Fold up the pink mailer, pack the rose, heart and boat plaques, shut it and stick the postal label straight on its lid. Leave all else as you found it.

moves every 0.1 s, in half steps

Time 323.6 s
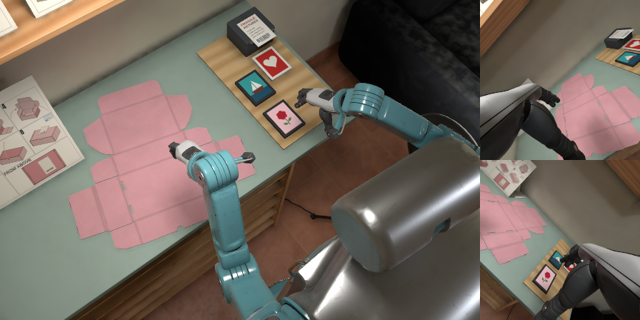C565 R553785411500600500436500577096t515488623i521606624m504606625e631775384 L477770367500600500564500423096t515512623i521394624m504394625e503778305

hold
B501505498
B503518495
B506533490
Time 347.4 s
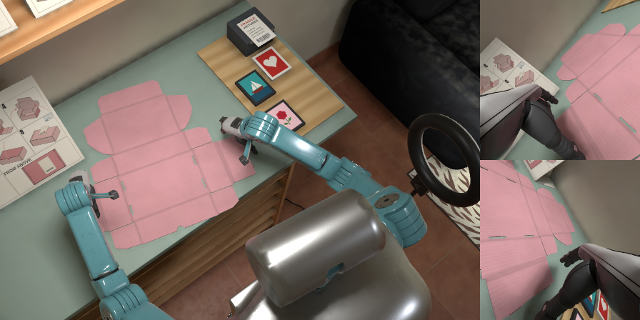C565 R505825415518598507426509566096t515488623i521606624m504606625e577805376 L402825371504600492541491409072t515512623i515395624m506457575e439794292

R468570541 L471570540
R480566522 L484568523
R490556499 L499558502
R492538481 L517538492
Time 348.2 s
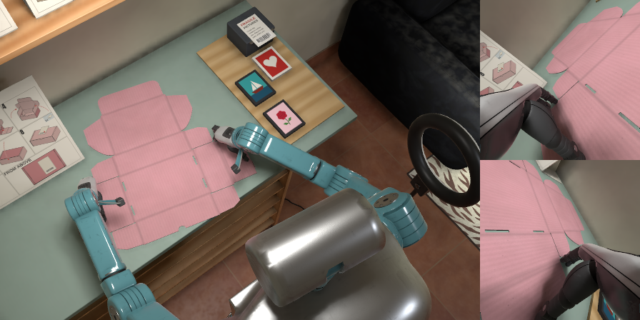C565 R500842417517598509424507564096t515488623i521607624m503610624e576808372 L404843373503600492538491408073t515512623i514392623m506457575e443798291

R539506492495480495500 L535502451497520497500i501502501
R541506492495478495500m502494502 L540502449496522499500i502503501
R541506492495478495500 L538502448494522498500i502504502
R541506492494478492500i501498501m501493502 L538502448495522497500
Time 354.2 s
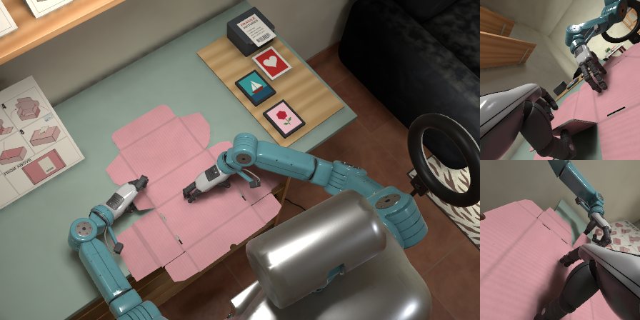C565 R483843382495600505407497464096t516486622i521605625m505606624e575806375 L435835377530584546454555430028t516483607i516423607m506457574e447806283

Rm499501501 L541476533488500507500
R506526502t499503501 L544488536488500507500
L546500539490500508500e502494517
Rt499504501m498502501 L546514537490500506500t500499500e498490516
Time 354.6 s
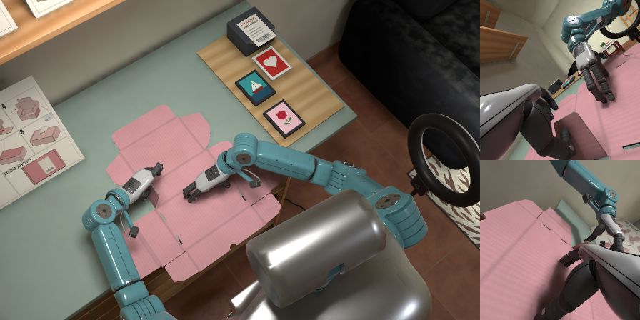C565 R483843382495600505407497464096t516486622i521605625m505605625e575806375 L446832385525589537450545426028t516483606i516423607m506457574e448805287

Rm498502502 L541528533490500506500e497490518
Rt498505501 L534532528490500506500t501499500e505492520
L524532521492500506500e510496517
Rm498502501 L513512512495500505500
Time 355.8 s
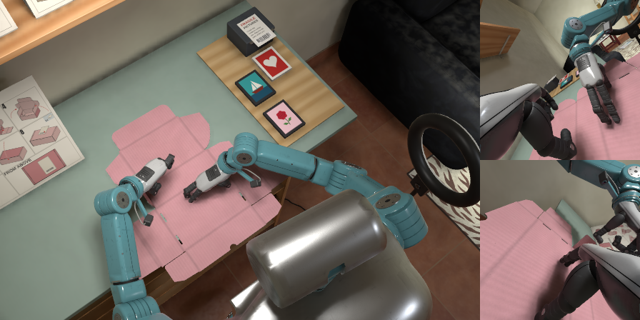C565 R483843382495600505407497463096t516488622i521605625m504607625e575805375 L453822385518594529451534420028t517483606i516423607m506457574e445802286

Rt498505501
Rt498506502m498500501
hold
Rt498507502 L497502503
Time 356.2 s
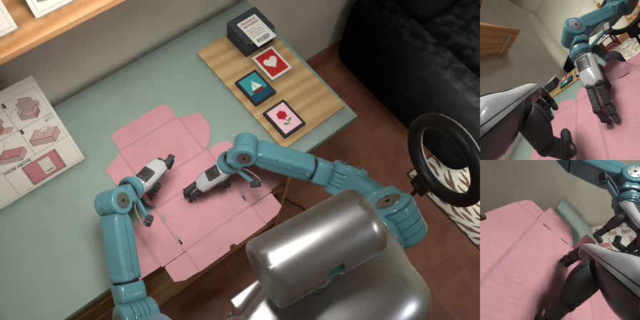C565 R483843382495600505407497463096t515487622i521605625m504606625e575806375 L453822385518594529451534420028t517483606i516423607m506457574e445802286

Rt498507501
Rt498506501
hold
Rt498506501
hold
hold
Rm498500501
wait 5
Rt497507501
Rm498499501
hold
hold
L510508484501498498500
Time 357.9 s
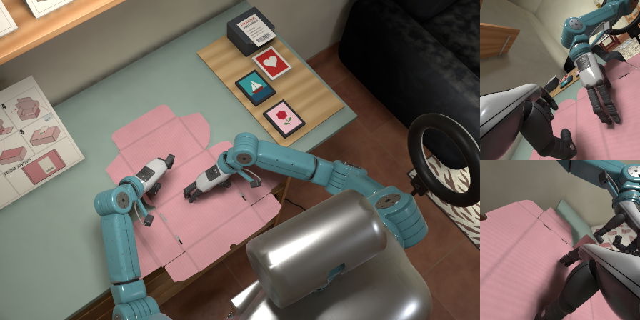C565 R483843382495600505407497463096t515487622i521605625m504607625e575805375 L453822385518594529451534420028t517483606i516423607m506457574e445802286

L527514462502496499500
L543520439502492499500
L555524425503490497500
L559524418503492497500
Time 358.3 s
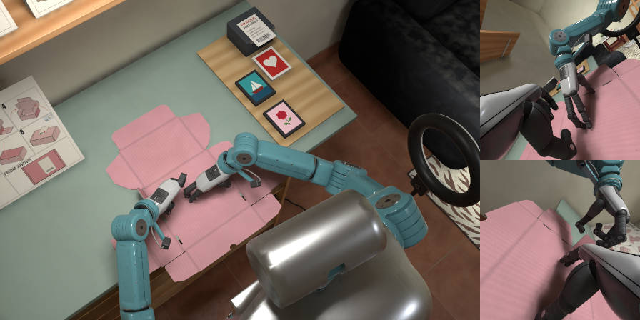C565 R483843382495600505407497463096t515487622i521605625m504607625e575805375 L464826370517593533456537418028t517483606i516423607m506457574e448810271

Rm498498502 L559524418505492497500
L559526418505490497500
L559526418503490497500e553522402
L558526420503492497500e556514403
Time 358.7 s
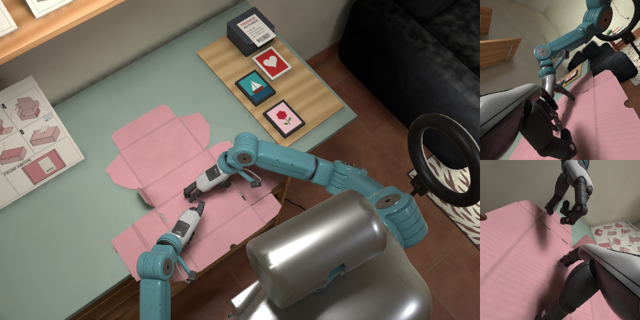C565 R483843382495600504407497463096t515487622i521605625m504607626e575806375 L477831352516591537463540416028t517483606i516423607m506457574e458816250

L556528420503492497500e559504400
L555532424505492497500
L553540431509492496500
Rm499498501 L547552446514494495500
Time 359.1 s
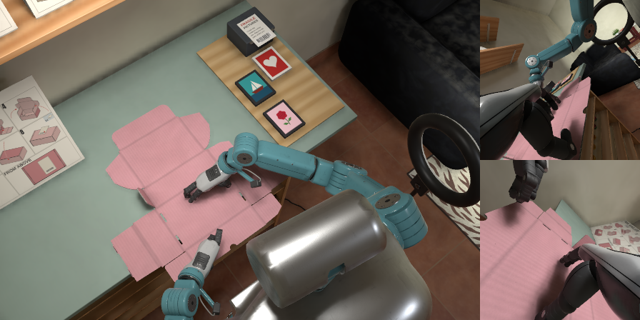C565 R483843382495600504407497463096t515487622i521605625m504607626e575806375 L488837337516589542468545417028t517483606i516423607m506457574e471815228

L537560460514494493500
L515556490510496494500
L492546521505498497500
L479524542502500499500
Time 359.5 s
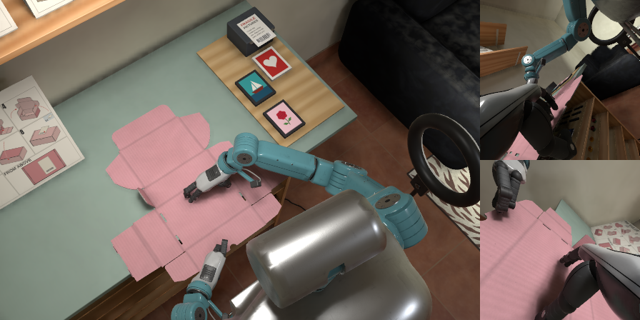C565 R483843382495600505407497464096t515487622i521605625m504607625e575806375 L492849336517585550473553420028t517483606i516423607m506457574e471812221

L476500545
Rm499497501 L481472532498500499500
L489450518496500501500
L489440518495500503500t499499500
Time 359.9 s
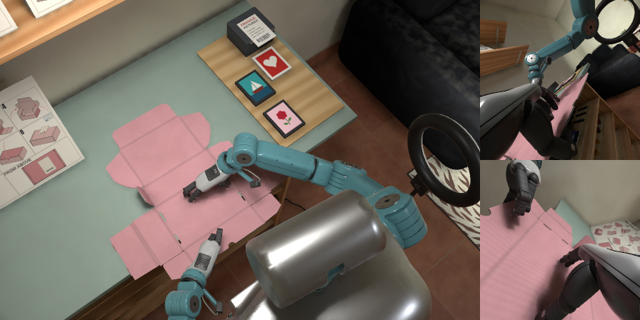C565 R483843382495600505407497464096t515487622i521605625m503607625e575806375 L489842341517586549472552419029t518484607i516423607m506457574e470815227

Rm500497501 L483442526t498499499e508514533
L476448537496500501500
Rm501497501 L470456544496500501500t497498499
L464468551496500501500
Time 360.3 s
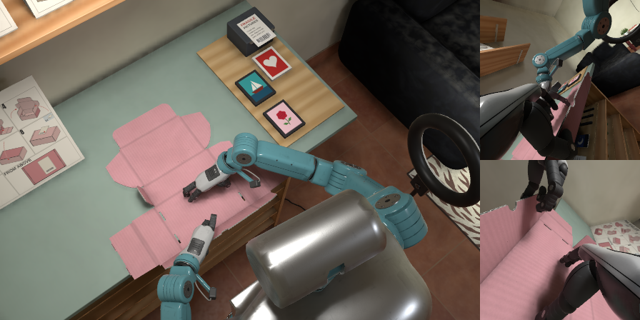C565 R483843382495600505407497464096t515488622i521605625m503607625e575806375 L485833347516587547472549418029t518484607i516423607m506457574e470818236

L461482554t497498499
Rm502496501 L459496553507500498500t497498499
L460508551516500496500t496498499
Rt498506501 L466514543516500496500
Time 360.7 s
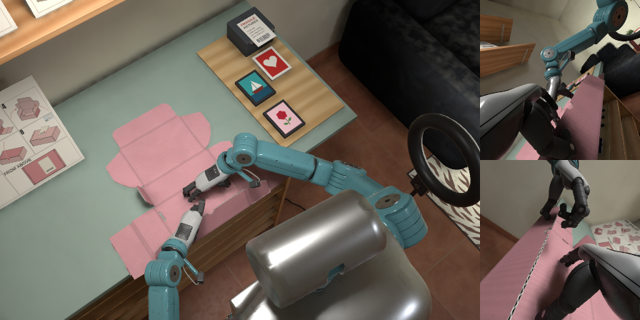C565 R483843382496600505407498464096t515488622i521605625m503607625e575806375 L477831357518585550473553420027t517482606i516423607m506457574e464818245

L474514528513500497500
Rm502495502 L489506503502500501500
L499494479491500504500
Rm502495502 L503490455482500506500e509498475
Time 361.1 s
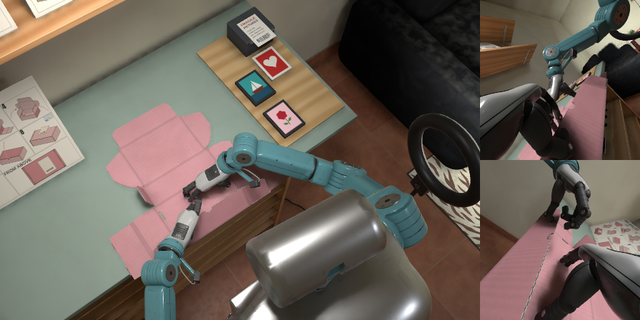C565 R483843382495600505407498464096t515488622i521605625m504607625e575806375 L475831357517585550473553420026t514481606i516423607m506457574e462817245

L505494441478500507500t499501500
L500504436480500507500
Rm502494502 L493514434481500508500t500502501
L484520436484500506500t501501501
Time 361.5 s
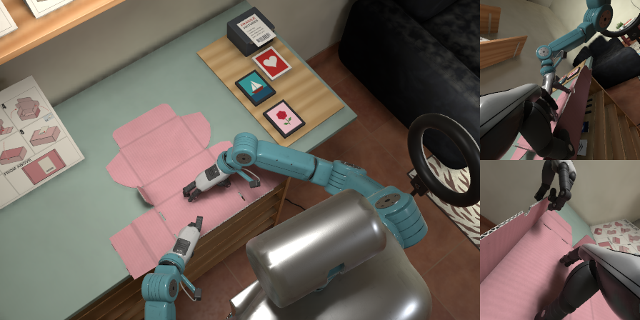C565 R483843382495600505407497465096t516488622i521605625m504607625e575805375 L475832342513592538470540413027t514482606i516423607m506457574e462815236

L478524441486502505500
Rm502494501 L468526448489502503500t502500500
L462524457491500502500
L465520468e485478469
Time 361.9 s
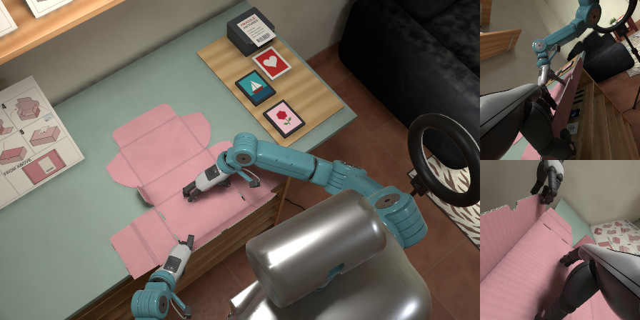C565 R483843382495600505407498465096t516487622i521605625m504607625e575805375 L468837331511594532469533411027t516482607i516423607m506457574e457809226

Rm502493502 L472516480
L484510492
hold
Rt497507502
hold
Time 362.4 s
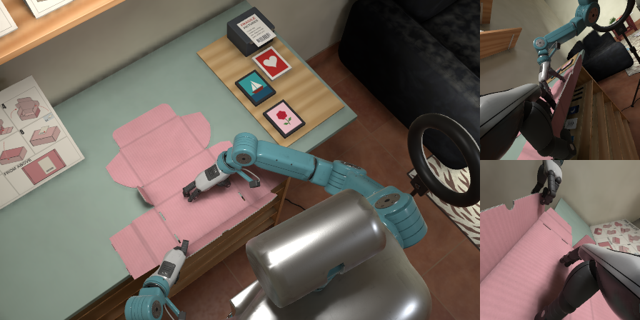C565 R482843382495600505407497465096t516487622i521605625m504607625e575806375 L465839329511594531469533411027t516482607i516423607m506457574e456807223

hold
Rm503493502
hold
Rt496507501 L499502504
Rt496506501
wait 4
Rm502493501
hold
hold
hold
Rm502493502
hold
Rt495506501
hold
hold
hold
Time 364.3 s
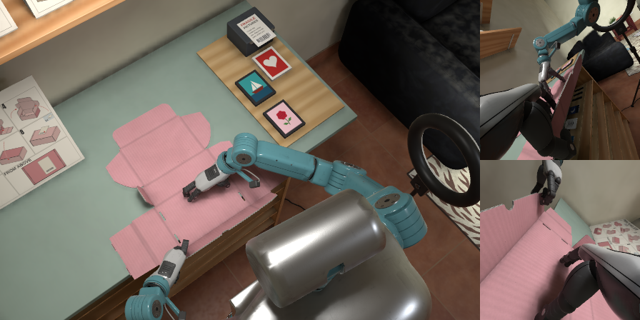C565 R482843382495600505406497465096t515487622i521605625m504606625e575806375 L465839329511594531469533411027t516482607i516423607m506457574e456807223

Rm502493502
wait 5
L489498510498504501500
Rt496506500 L481492518498506501500
L474486528498510499500
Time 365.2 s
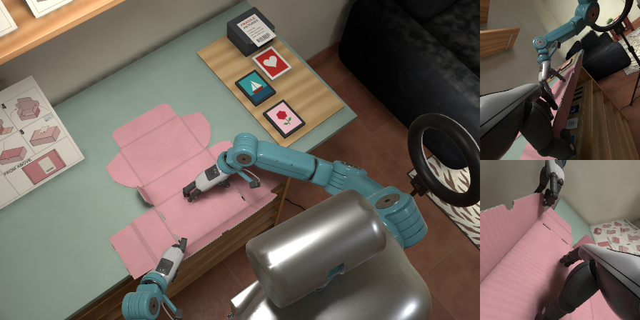C565 R483843382495600505406497465096t515488623i521605625m504607625e575806375 L464838330511595530467532411027t516482607i516423607m506457574e453807225

L474482537501516498500
Rt494506501 L480478544502520499500
Rt494506501 L492478547502524499500
L508480548503528497500
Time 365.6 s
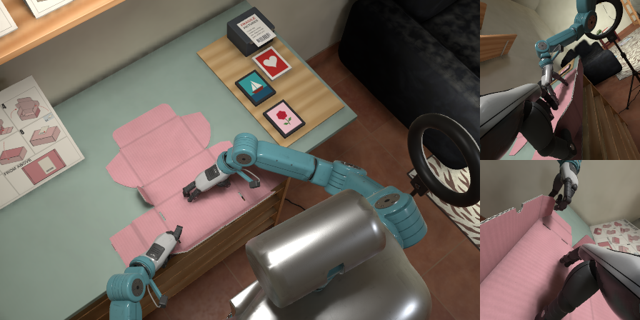C565 R482843382495600505406497465096t515487622i521605625m504606625e575806375 L460834339516594529455533417028t517483607i516423607m506457574e444806237

Rt495507501 L521482545505530497500
Rt496507501 L535484538505530497500
L546488531503530497500
L552496522501528498500t499500499
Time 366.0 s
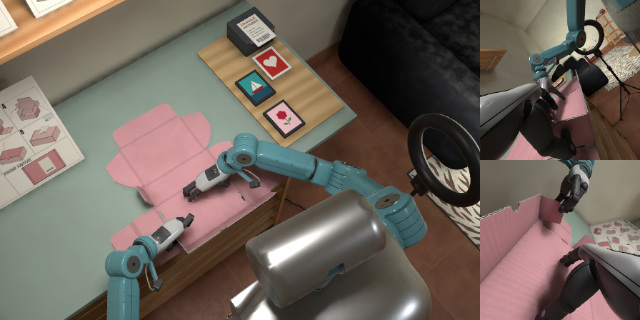C565 R483843382495600505406497465096t515487622i521605625m504607625e575806375 L467830347524593527438537431028t516483607i516423607m506457574e442807250

L554504514501526498500
L554512508501524498500
Rm503492501 L551518501500520500500
Rt496506500 L542518497500512500500
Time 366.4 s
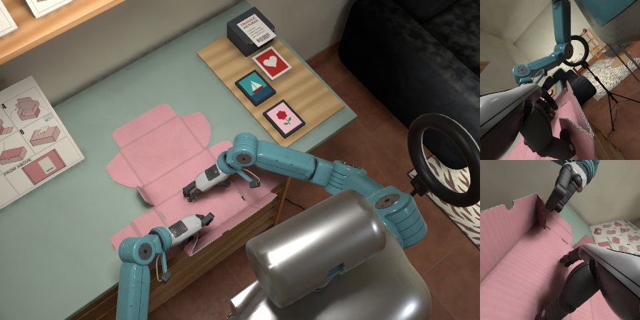C565 R483843382495600505406497465096t515487622i521605625m504607625e575806375 L479832349529593523427537443027t515482606i516423607m506457574e444809257

L528514495t501500500
Rt497506501 L509498498498498501500
L492478500495496505500
Rt497506501 L476456504491492510500
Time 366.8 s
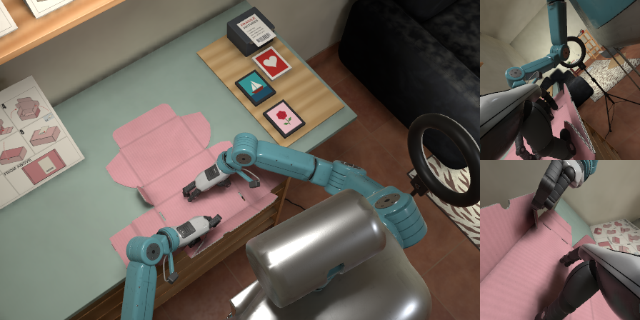C565 R482843382495600505406497465096t515487621i521605625m504607625e575806375 L482831348528594521426535443027t516482606i516423607m506457574e444809257

Rm502492502 L464442509489486512500t501503501i500498501
L446442515482476504500t500503501
L425452518473464491500t499503502i499498502e476478521
L407468517467452477500t499505506i499495506
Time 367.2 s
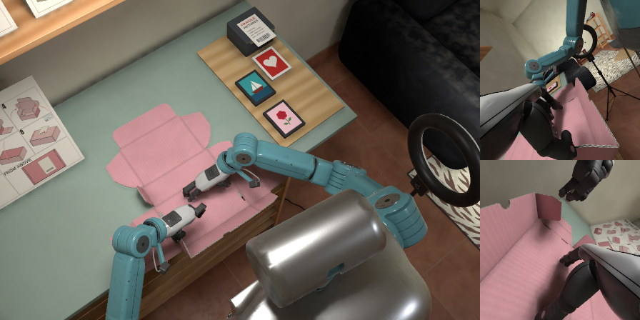C565 R483843382495600505406497465096t515487622i521605625m504607625e575806375 L471819350523597513437525426031t516485607i516421609m506457574e438804262

Rm502491503 L399480515465446468500t499503504i499497504
L395490514464442464500t500506509i500493510
L396496516465442460500t500503505i500498503
Rm502491502 L405504523472444456500t500505508i500494509
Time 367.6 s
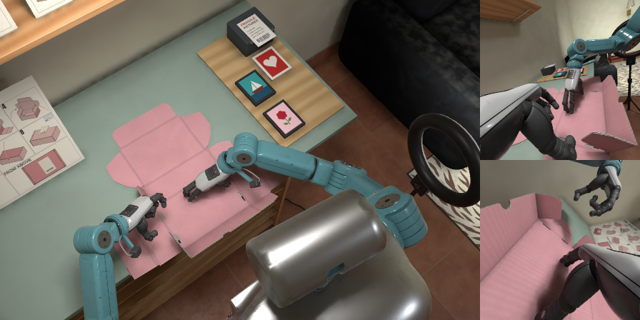C565 R483843382495600505406497465096t515487622i521605625m504607626e575806375 L450816352546589502479513403041t515491616i515414618m506457574e434800262

L416514530480444451500i500499502
L430526539489444446500t500505506i501497506
L440534546497442441500t500502503i501499502
L447540552502442438500t501504502i500493503
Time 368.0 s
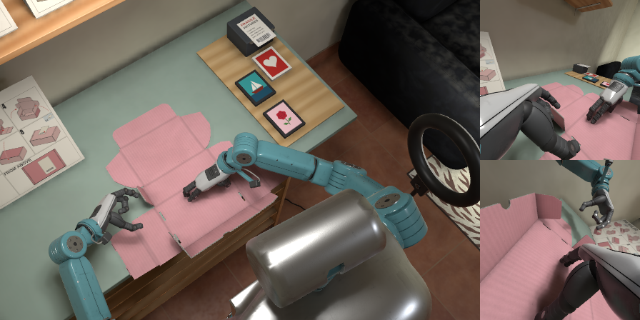C565 R483843382495600505406497465096t515487622i521605625m504607626e575806375 L435819360574564520524502403048t515496623i515410624m506457574e437803265

L452540556503444441500t500501501i500499501
Rm502491501 L462532550503452451500t501506501i500495501
L473524538503464464500t500511500i500494500
L486514523503480480500t499510500i500493500
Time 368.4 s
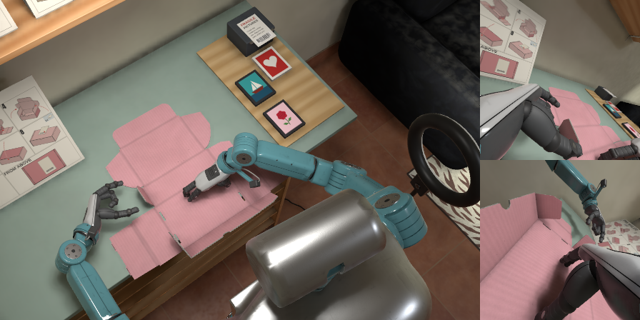C565 R483843382495600505406497465096t515487622i521605625m504607625e575806375 L427824370581535546552490415055t516501625i515405625m506457574e444808270

Li500494499
Rm501490502 Li500497500
hold
hold
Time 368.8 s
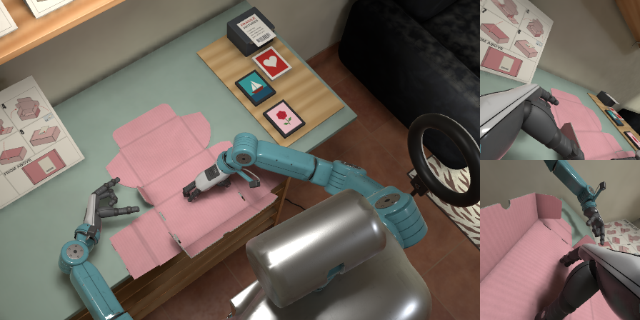C565 R483843382495600505407497465096t515487622i521605625m504607625e575806375 L426825372580530551556488418067t515509624i515398625m506457574e444808270

hold
L498502501
Lt500502500i501497499m500499503
Rm502490502 Lt500510496i502488495m499492519
Lt500519490i504482490m498462538
Lt503523485i505479486m498432533
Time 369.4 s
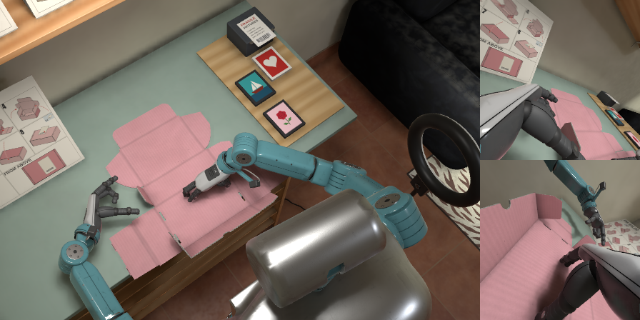C565 R483843382495600505407497464096t515487622i521605625m504607625e575806375 L426825372580530551556488418087t515519620i517387620m505447597e444808270

Lt500517486i504483487m499423511
Lt500510491
Lt497504497
Lt500501499
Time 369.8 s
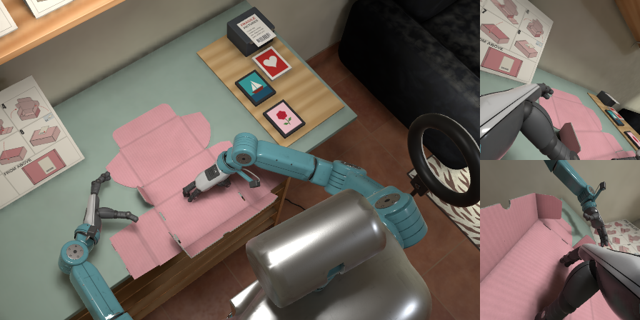C565 R483843382495600505407497465096t515487622i521605625m504607625e575806375 L426825372580530551556488418096t515536607i521371608m504371609e444808270

hold
Rm502489502
hold
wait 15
Rm503488503 L514510502501498498500t500498502i500502502m500502503
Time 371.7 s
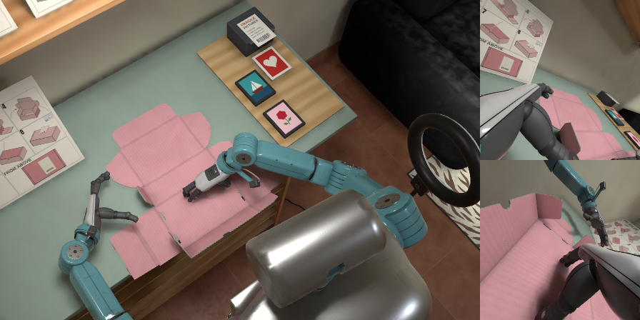C565 R483843382495600505407497465096t515487622i521605625m504607625e575806375 L426825372580530551556488418096t516536606i521370607m504370608e444808270

L529520499i500503502m500501501
L545532495501498496500i500503503m500502502
Rm502489502 L553536495502500494500t500494506i500506505m500505505
L553530504503500495500t500496504m500505504
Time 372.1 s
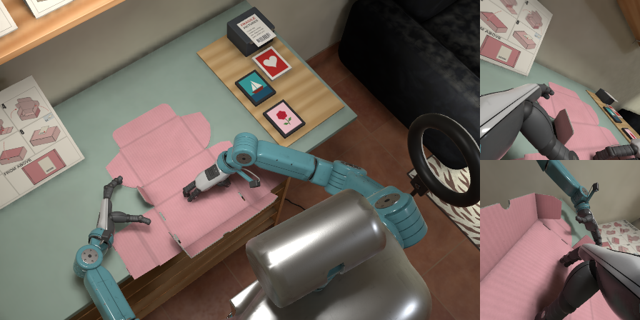C565 R482843382495600505407497465096t515487622i521605625m504606626e575806375 L435830371581528552557487419096t516533610i521374611m504372611e451813267

L546522512t500494505i500507505m500506505
L537514508501500498500t500492505i500506504m500506504
L532504496499500498500t500498501i500505504m500505504
Rm502489501 L527490482499500496500t499500500m500505503
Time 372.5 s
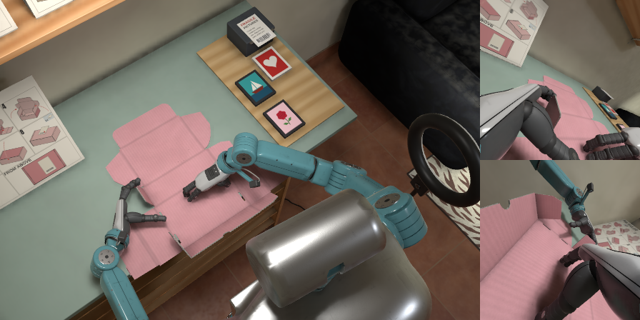C565 R482843382495600505407497465096t515487622i521605625m504606626e575806375 L444833372581526553557487419096t516525616i521382617m504380617e456816265

L524478471500498492500t500500499
L524474465501498490500t500498501i500502501m500501500
L524474463501500488500t500497502i500504502m500503501
L527478462499500487500t500497502i500507503m500506502
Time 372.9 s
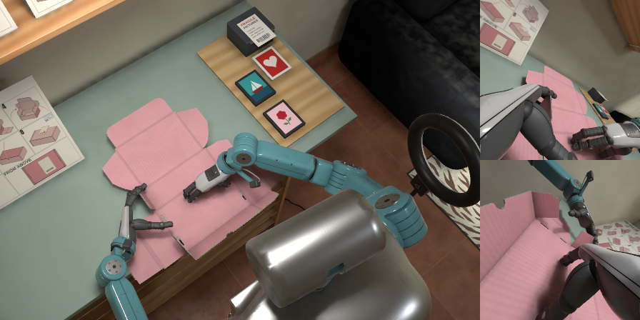C565 R483843382495600504407497464096t514487621i521605625m508606625e575806375 L449827365582520554557485419096t515525616i521383618m505376616e459817256

Rt499506501 L528482458499500487500t500493503i500509504m499509503
Rm498490502 L530490456502498486500t500493503i500508503
Rt500506501m497491502 L532500457501498488500i500504501
Rm496491502 L533512455501500490500
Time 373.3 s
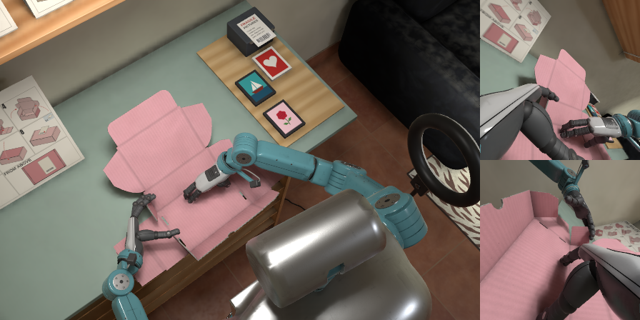C565 R483843381495600504407497463096t513487621i522604625m509606625e575806375 L455822356582513556558483420096t515518619i521393622m510377616e464818246

L530520458t500499500i500501500m494509504
Rt501506501m495491502 L519522474t500506497i500491496m493506503
Rm495491502 L509518490m490505503
Rm495491502 Lm489504503
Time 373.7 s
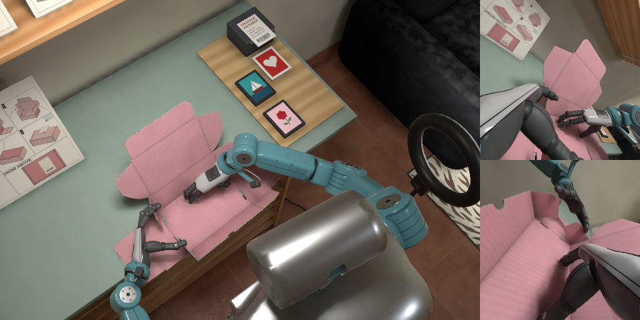C565 R483843381495600504407497463096t513488621i521604625m507606625e575806375 L459823350582511556558485420096t515521617i522389620m513381617e468818241

Rt502505501m494491502 Li499495498m488505503
Lt500501500m488506503
Rt503505501m495492502 Lm487506502
Lm487505502
